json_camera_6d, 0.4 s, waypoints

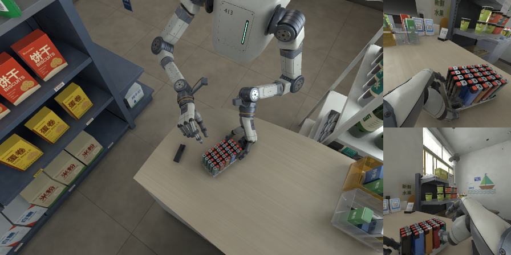R 41 34 801, 53 84 9, -37 33 -87, 25, tips 15 19 124, 15 75 126, 6 43 74, -10 40 66, -21 39 60. L 169 85 878, -54 71 45, -60 -70 39, 52, tips 15 -2 125, 15 -91 126, 6 -45 62, -10 -43 56, -22 -42 51. Camera 833, -2 -47 -88
{"right": {"position": [0.041, 0.034, 0.801], "rotation": [0.761, -0.427, -0.488, -0.373, 0.328, -0.868], "gripper": 0.025, "thumb": [0.015, 0.019, 0.124], "index": [0.015, 0.075, 0.126], "middle": [0.006, 0.043, 0.074], "ring": [-0.010, 0.040, 0.066], "little": [-0.021, 0.039, 0.060]}, "left": {"position": [0.169, 0.085, 0.878], "rotation": [-0.592, 0.053, -0.804, -0.596, -0.700, 0.393], "gripper": 0.052, "thumb": [0.015, -0.002, 0.125], "index": [0.015, -0.091, 0.126], "middle": [0.006, -0.045, 0.062], "ring": [-0.010, -0.043, 0.056], "little": [-0.022, -0.042, 0.051]}}

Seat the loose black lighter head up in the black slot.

{"right": {"position": [0.028, 0.037, 0.806], "rotation": [0.901, -0.433, -0.018, 0.070, 0.186, -0.980], "gripper": 0.025, "thumb": [0.015, 0.019, 0.124], "index": [0.015, 0.075, 0.126], "middle": [0.006, 0.043, 0.074], "ring": [-0.010, 0.040, 0.067], "little": [-0.021, 0.039, 0.060]}, "left": {"position": [0.168, 0.086, 0.878], "rotation": [-0.593, 0.052, -0.804, -0.595, -0.701, 0.393], "gripper": 0.036, "thumb": [0.015, -0.017, 0.125], "index": [0.016, -0.075, 0.126], "middle": [0.006, -0.045, 0.063], "ring": [-0.011, -0.043, 0.056], "little": [-0.021, -0.041, 0.051]}}
